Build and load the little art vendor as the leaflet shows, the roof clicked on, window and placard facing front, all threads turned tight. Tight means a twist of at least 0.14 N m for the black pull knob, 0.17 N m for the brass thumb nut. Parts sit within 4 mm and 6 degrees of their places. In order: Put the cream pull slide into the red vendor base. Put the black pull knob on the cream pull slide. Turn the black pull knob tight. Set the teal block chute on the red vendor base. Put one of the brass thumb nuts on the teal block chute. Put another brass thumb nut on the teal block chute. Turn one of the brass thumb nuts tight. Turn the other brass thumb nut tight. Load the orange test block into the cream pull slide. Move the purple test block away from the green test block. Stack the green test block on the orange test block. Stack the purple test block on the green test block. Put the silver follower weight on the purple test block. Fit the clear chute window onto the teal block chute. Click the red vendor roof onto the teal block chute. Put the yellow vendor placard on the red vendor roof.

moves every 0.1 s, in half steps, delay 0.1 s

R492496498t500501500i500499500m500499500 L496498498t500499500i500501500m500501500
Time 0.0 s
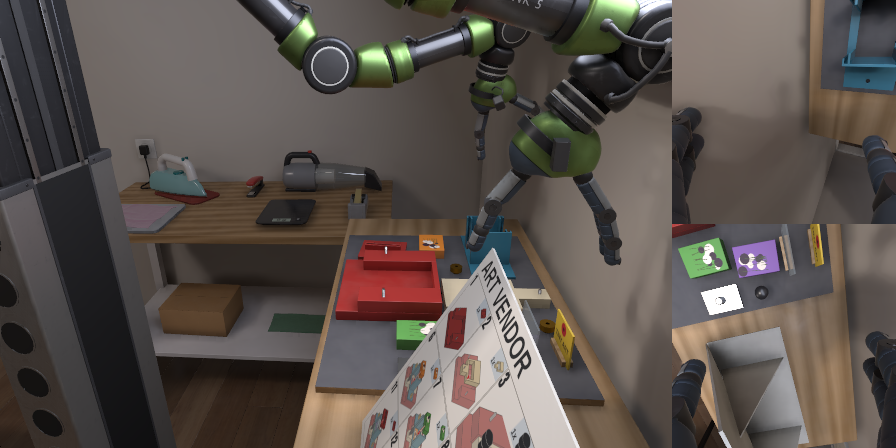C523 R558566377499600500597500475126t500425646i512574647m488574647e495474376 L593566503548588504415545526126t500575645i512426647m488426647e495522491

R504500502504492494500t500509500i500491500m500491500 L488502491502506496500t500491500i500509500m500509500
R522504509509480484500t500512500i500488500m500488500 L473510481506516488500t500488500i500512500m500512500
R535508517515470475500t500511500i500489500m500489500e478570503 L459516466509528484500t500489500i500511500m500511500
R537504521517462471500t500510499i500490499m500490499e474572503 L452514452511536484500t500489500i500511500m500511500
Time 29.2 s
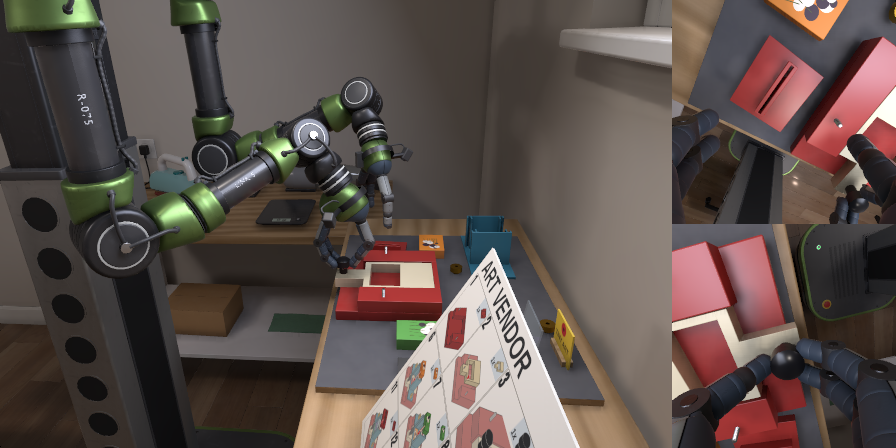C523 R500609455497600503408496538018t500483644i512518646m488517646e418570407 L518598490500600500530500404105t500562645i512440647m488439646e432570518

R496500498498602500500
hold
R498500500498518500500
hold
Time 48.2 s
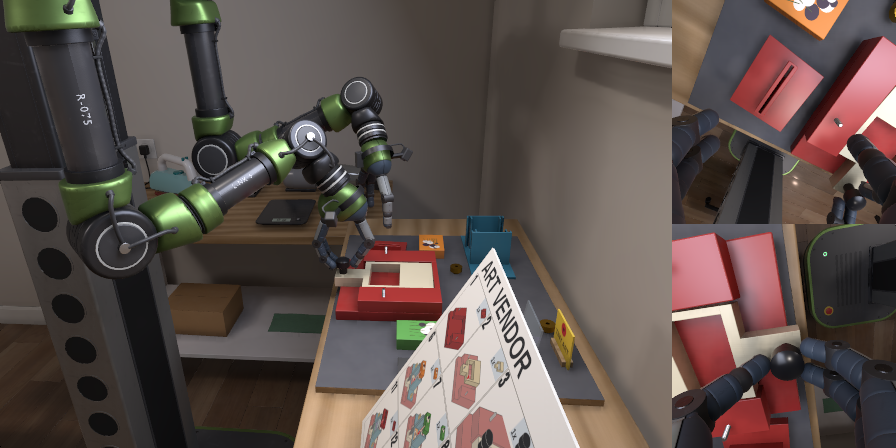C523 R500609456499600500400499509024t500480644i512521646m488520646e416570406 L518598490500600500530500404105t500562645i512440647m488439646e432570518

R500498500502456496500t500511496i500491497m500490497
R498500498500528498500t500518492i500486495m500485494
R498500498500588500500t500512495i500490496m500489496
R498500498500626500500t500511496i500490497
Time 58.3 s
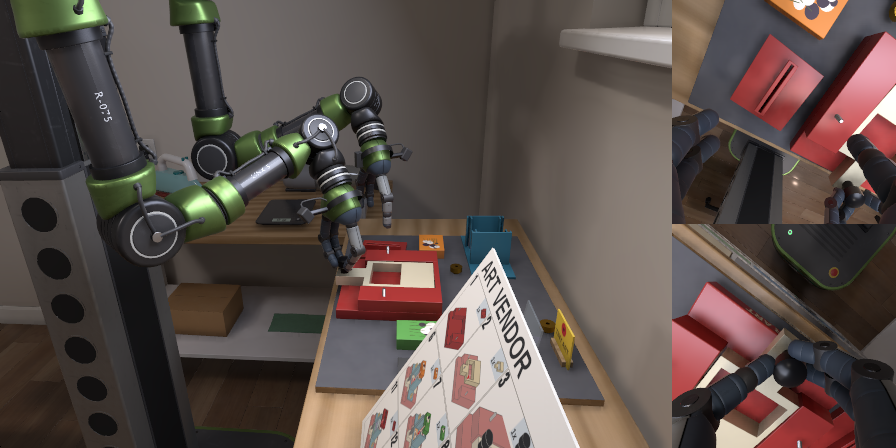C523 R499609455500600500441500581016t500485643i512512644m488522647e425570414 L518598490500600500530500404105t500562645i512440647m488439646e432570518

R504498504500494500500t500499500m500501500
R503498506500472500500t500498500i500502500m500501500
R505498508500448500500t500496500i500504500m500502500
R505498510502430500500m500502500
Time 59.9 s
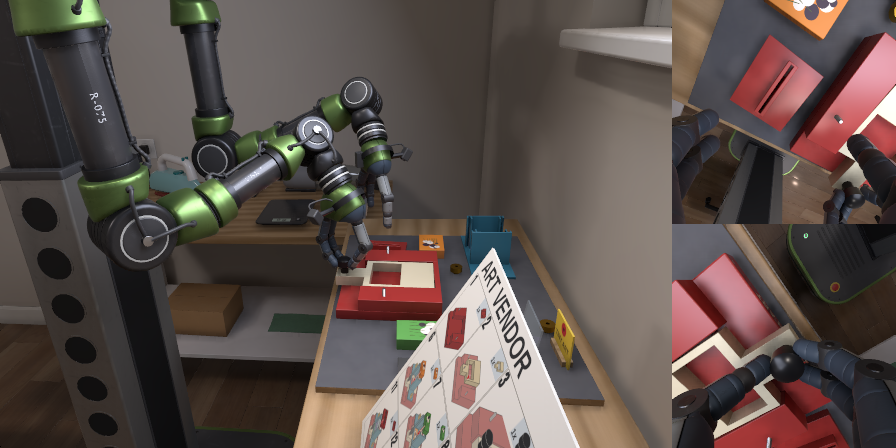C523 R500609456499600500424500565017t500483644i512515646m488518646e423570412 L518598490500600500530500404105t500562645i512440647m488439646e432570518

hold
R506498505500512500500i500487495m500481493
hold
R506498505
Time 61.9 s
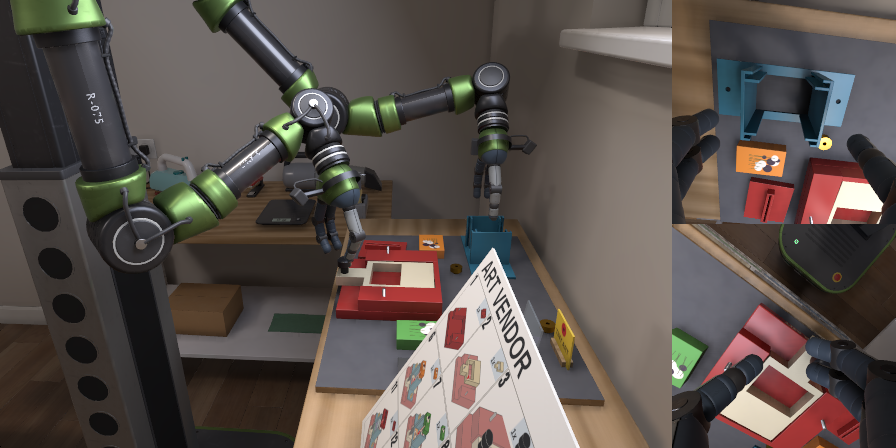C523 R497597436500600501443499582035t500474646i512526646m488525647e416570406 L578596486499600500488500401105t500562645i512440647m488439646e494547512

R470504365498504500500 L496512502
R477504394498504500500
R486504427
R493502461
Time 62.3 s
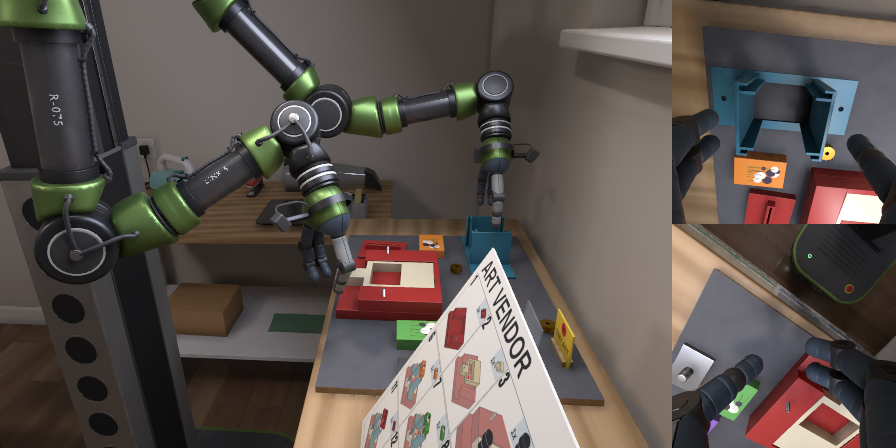C523 R493597416500600501445499584035t500474646i512526646m488525647e406569404 L578598486500600500488500401105t500562645i512440647m488439646e494547512

hold
hold
hold
hold
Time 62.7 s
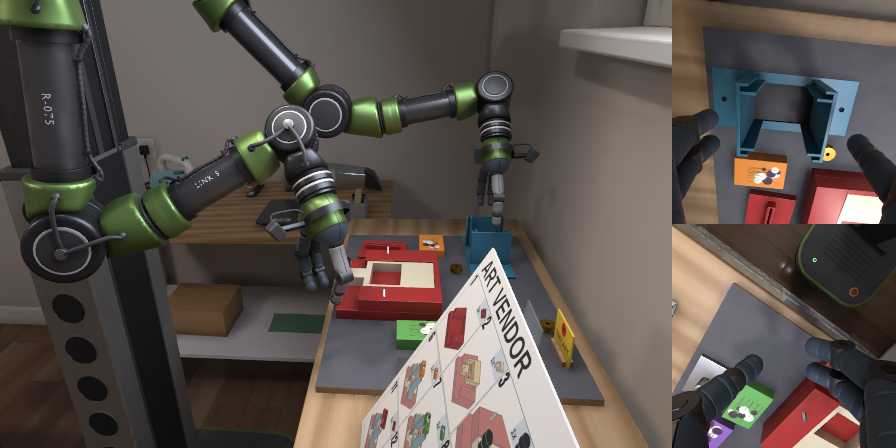C523 R492598411500600500446500584035t500474646i512526646m488525647e403569404 L578598486500600500488500401105t500562645i512440647m488439646e494547512

hold
L496518500
L494536501500502500500
L494552501
L496552502
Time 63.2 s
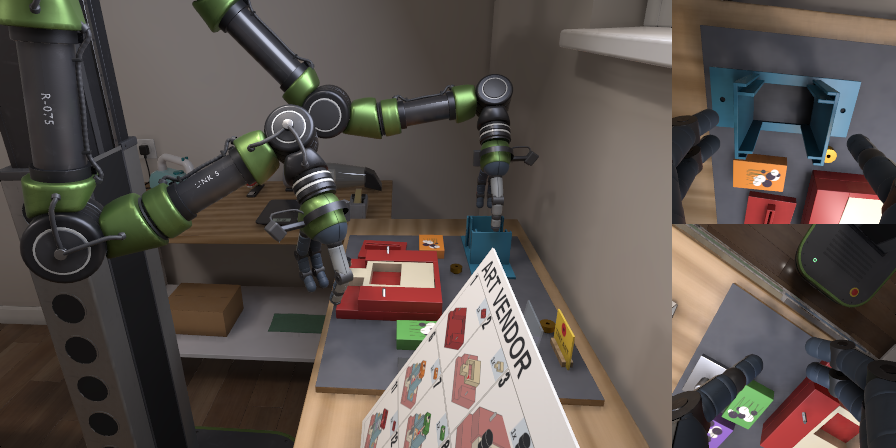C523 R492598411500600500446500584035t500474646i512526646m488525647e403569404 L578601486500600500488500401105t500562645i512440647m488439646e494548512

L496536502
hold
hold
L498500500t500496500i500504500m500505500
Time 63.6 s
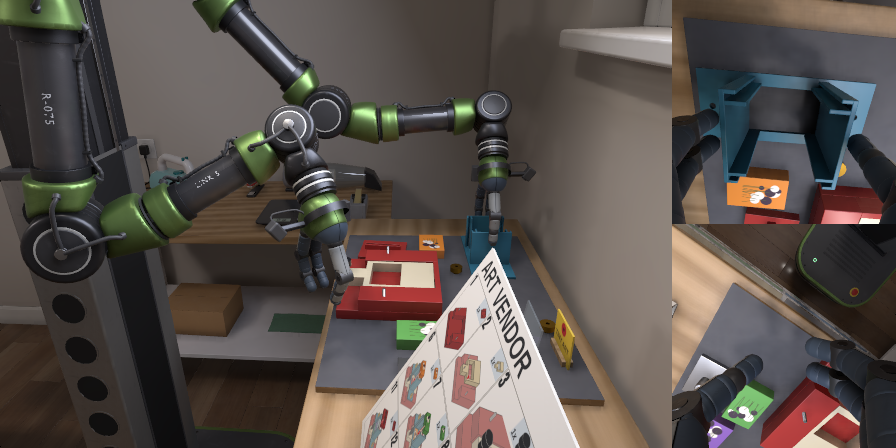C523 R492598411500600500446500584035t500474646i512526646m488525647e403569404 L577608486500600500487500401105t500562645i512440647m488439646e493548512

Lt500489500i500510500m500506500
Lt500495500i500505500
Lt500495500i500505500m500506500
Lt500499500i500501500m500501500
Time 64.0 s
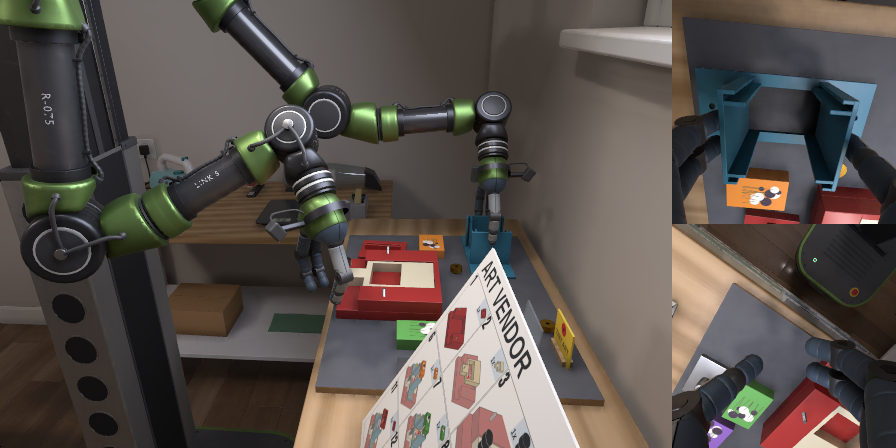C523 R492598411500600500446500584035t500474646i512526646m488525647e403569404 L577608486500600500487500401092t500555645i512446647m488445646e493548512

Lt500488501i500509501m500508501
Lt500477499i500517500m500516501
Lt500469497i500524499m500523500
Lt500471497
Lt500473497
Lt500476498i500521499m500520499
Lt500479499i500519500m500518500
Lt500481499i500517500m500517500
Lt500482499m500515500
L498494500t500484500i500515500m500514500
L496482500
L492468497t500484500m500513500
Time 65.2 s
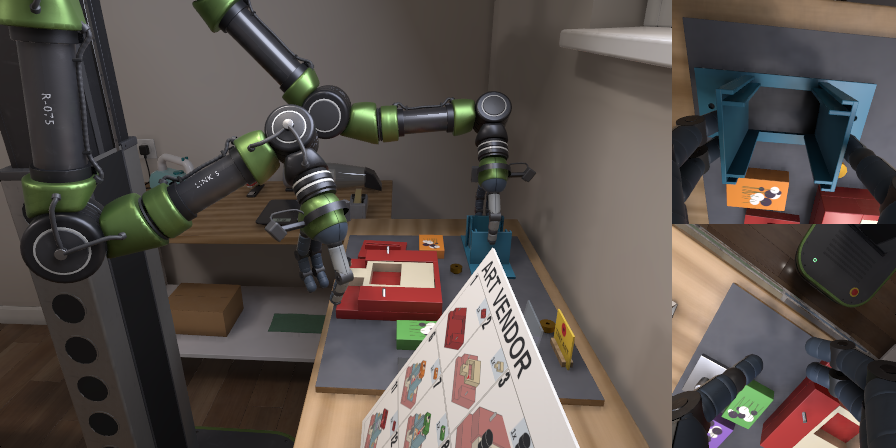C523 R492598411500600500446500584035t500474646i512526646m488525647e403569404 L577608486500600501487501401088t500552645i512447647m488447647e493548512

L471448483
L443436467t500483500m500514500
L410438450
L389448438
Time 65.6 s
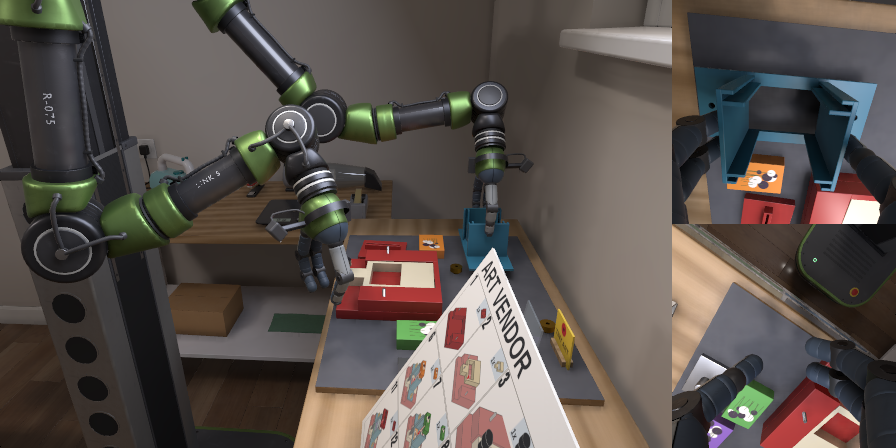C523 R492598411500600500446500584035t500474646i512526646m488525647e403569404 L572600483500600500487500401088t500552645i512447647m488447647e486553510

L378458431500502502500
L374462429
L374464429
L374466429
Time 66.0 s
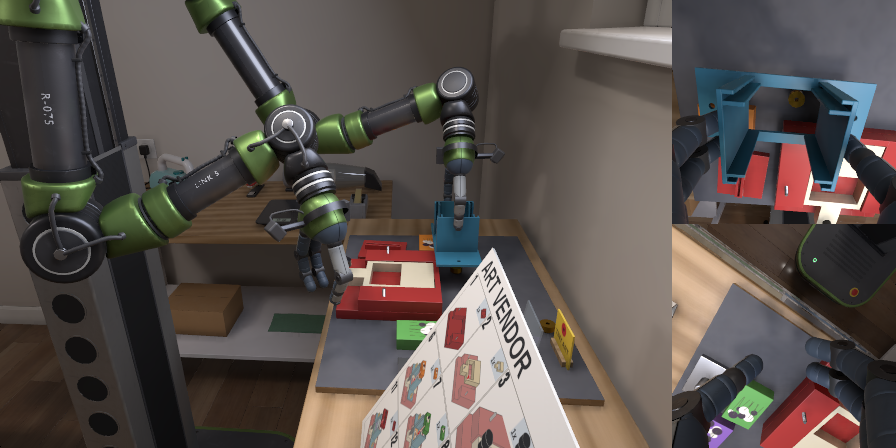C523 R492598411500600500446500584035t500474646i512526646m488525647e403569404 L554593472500600500486500401088t500552645i512447647m488447647e475560508

L374466429
L376468431
L387482438
L404500447498502500500
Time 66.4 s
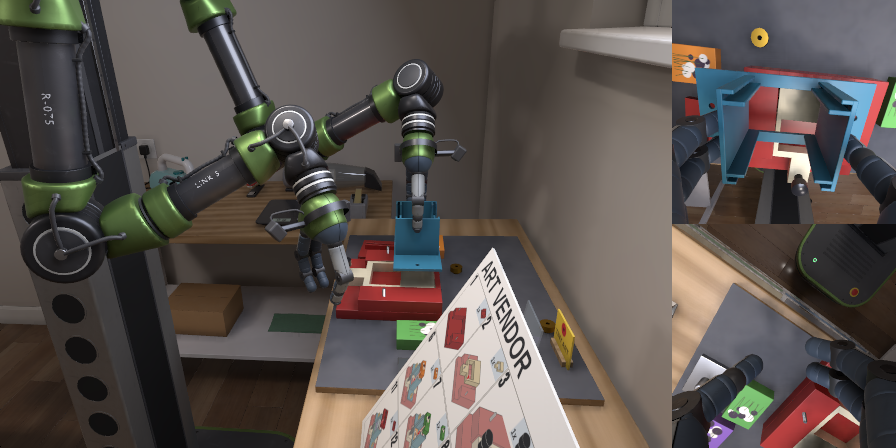C523 R492598411500600500446500584035t500474646i512526646m488525647e404569404 L532588460500600500486500401088t500552645i512447647m488447647e461565507

L439520466
L469530483
L492524497500500502500
hold
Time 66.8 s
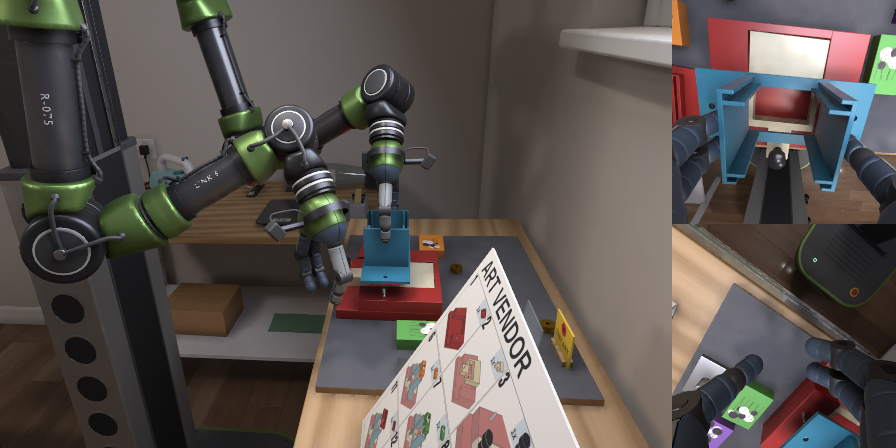C523 R492598411500600500446500584035t500474646i512526646m488525647e404569404 L520591453500600500485500401088t500552645i512447647m488447647e451568508

L500502502
hold
hold
L496502502
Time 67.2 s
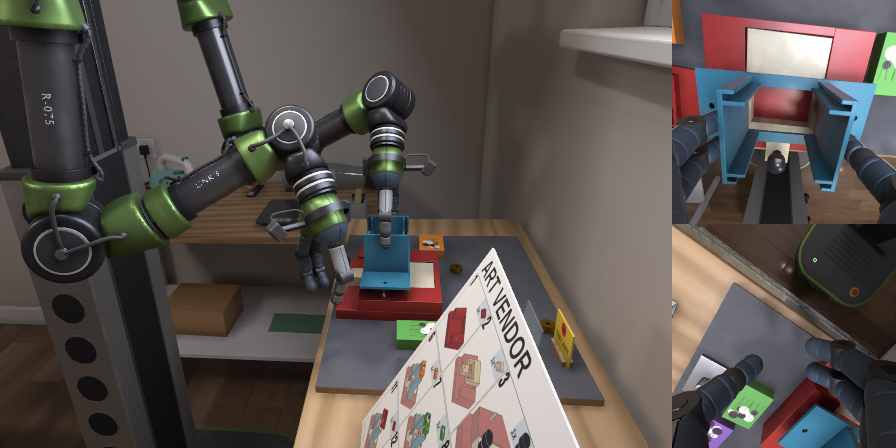C523 R492598411500600500446500584035t500474646i512526646m488525647e404569404 L520592453499600500485500401088t500552645i512447647m488447647e452568508

L496508502
L496514502
L498514502
L498518502
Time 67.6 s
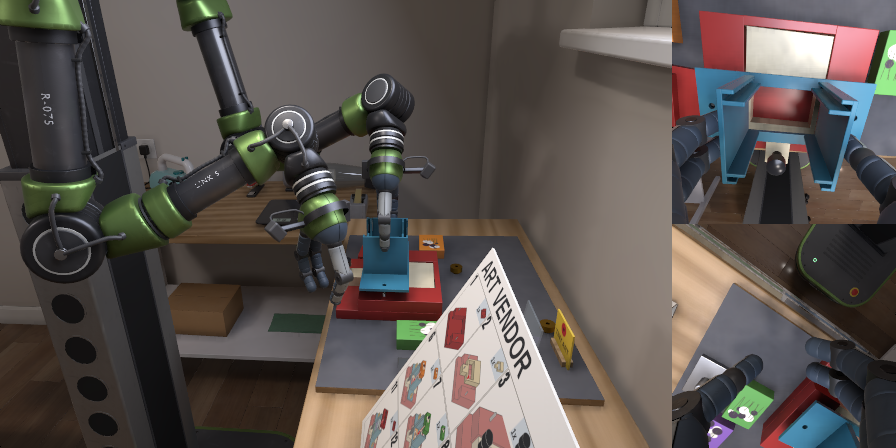C523 R492598411500600500446500584035t500474646i512526646m488525647e404569404 L520594453499600500485500401088t500552645i512447647m488447647e451568508

L498522500500500498500
L498518500
hold
hold
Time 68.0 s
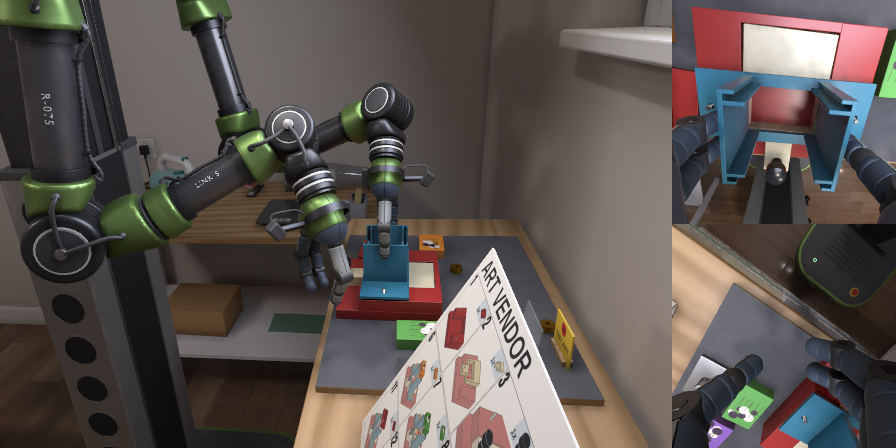C523 R492598411500600500446500584035t500474646i512526646m488525647e404569404 L520598453500600500485500401088t500552645i512447647m488447647e450568509

hold
R510492501 L498500502t500491500i500508500m500507500
R528484502500498500500 Lt500500501i500500501m500500501
R564484504500496500500 Lt500502500i500499500m500499500
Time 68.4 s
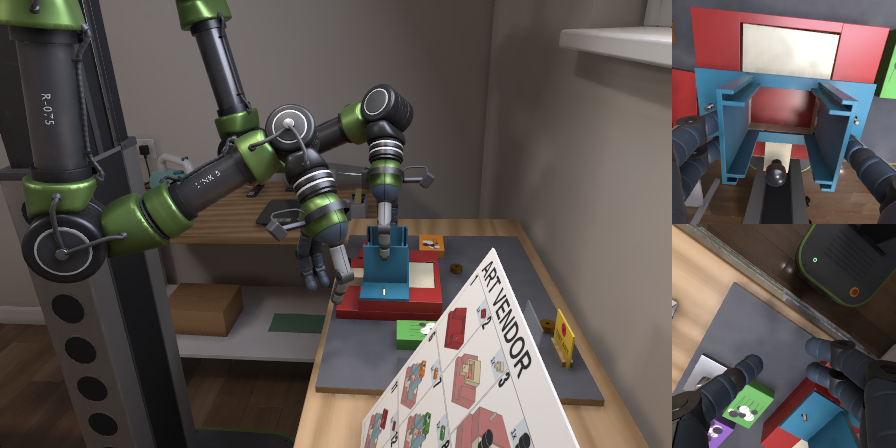C523 R493597411500600500445500584035t500474646i512526646m488525647e404569404 L520598453500600500485500401088t500552645i512447647m488447647e450568509

R600490507500492500500 Lt500503500i500497500m500497500
R630496507500490500500 Lt500503500i500497500m500497500
R644498509500488498500 L498498500t500508500i500493500m500493500
R648498509500488498500 L498484500t500507500i500495500m500495500
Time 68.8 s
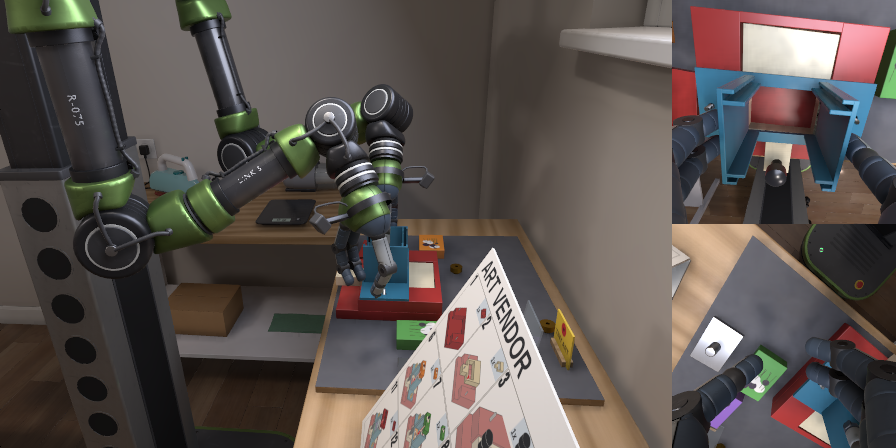C523 R511596412499600500442499581035t500474646i512526646m488525647e419570408 L520598453500600500485500401095t500556646i512444647m488444647e449568509

R648496509500488498500 L500466502t500495500i500504500m500505500
R650496509498488498500 L505440512t500488500i500511500m500511500
R650496509498488498500 L515432529500498500500m500511500
R650498509500488498500 L537462561500494500500t500498500i500511500m500511500
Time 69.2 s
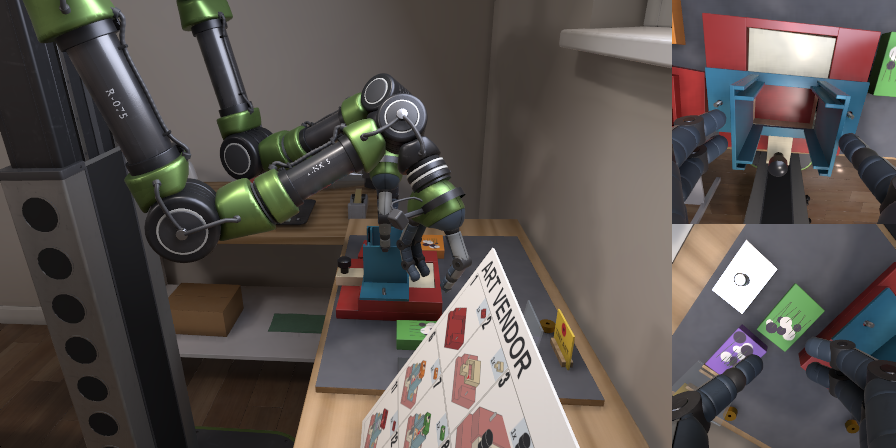C523 R537596413499600500436499577035t500474646i512526646m488525647e442567412 L520591454500600500485500401088t500552646i512447647m488448647e451568508

R650498509500488498500 L558510589500492500500t500505500i500511500m500511500
R650500509500488498500 L582548596500490500500i500511500m500512500
R648504511500488498500 L601562579500490500500i500512500m500512500
R634518510500490498500 L617564540500488500500i500512500m500512500
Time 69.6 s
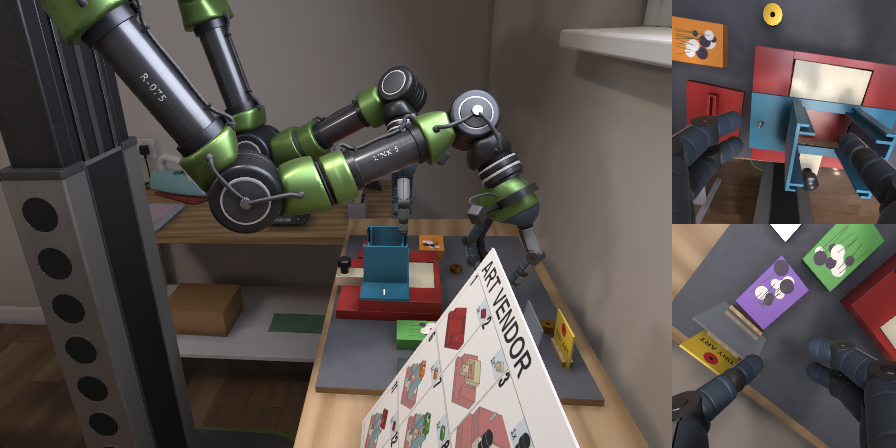C523 R563596415499600500431499572035t500474646i512526646m488525647e465558415 L531593468500600500490500400078t500555646i512460647m488460647e455567510

R614538506500492496500 L626566507502490500500i500512500m500512500
R576566503500494496500 L614568484502490498500t500496500i500502499m500502499
R540584502 L592570478t500484500i500507498m500507498
R512580501 L554564485t500494500i500504500m500503500
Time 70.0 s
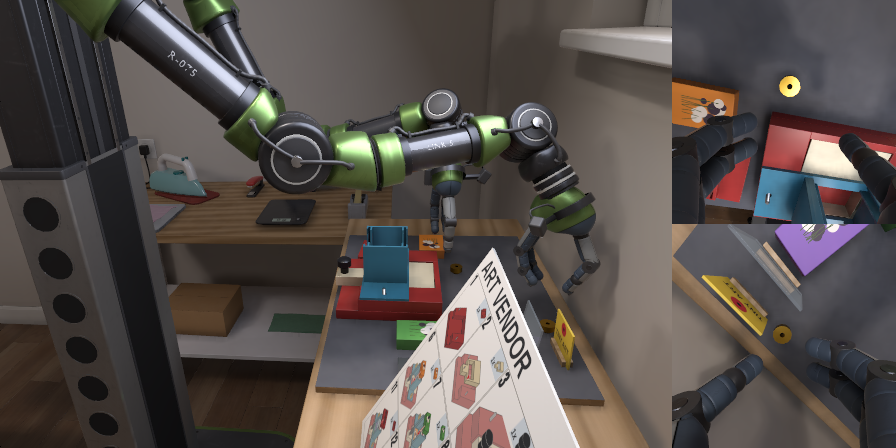C523 R583605416499600500427500568035t500474646i512526646m488525647e484543417 L554607470499600500497500400063t500551646i512470646m488471646e471561508

R498562502 L523552492500498498500t500489500
R496534502 L504532496t500489500
R494516501 L498514498
Lt500488500
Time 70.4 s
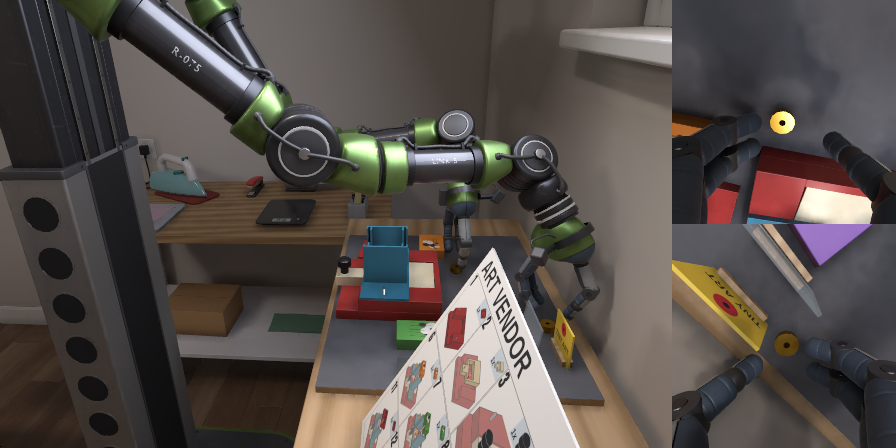C523 R583613416500600500427500568035t500474646i512526646m488525647e485542417 L557613469499600501498500400048t500539646i512474647m488474647e474560507

Lt500496499i500503499m500503499
Lt500486496i500511497m500511497
Lt500497500i500501500m500501500
Lt500490498i500505499m500505499
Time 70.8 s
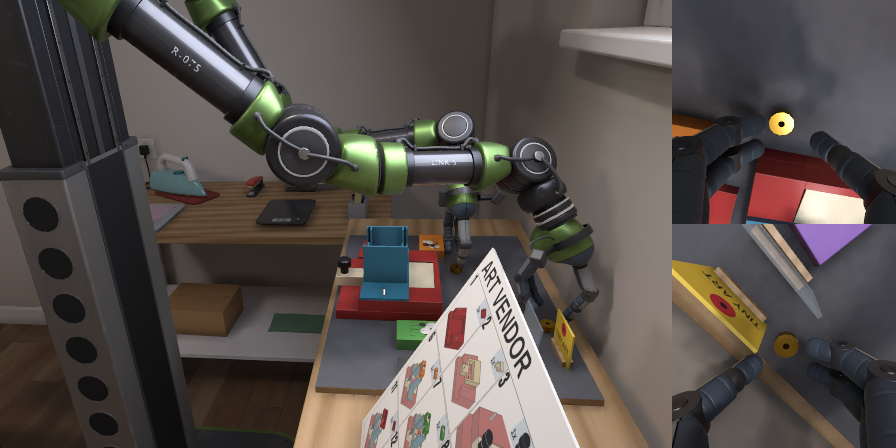C523 R583614416500600500427500568035t500474646i512526646m488525647e485542417 L557614469499600500498500400029t500526644i512480645m488480645e474560507

L498498500t500501501i500494501m500494501
R496496500 Lt500501501i500495501m500495501
hold
hold
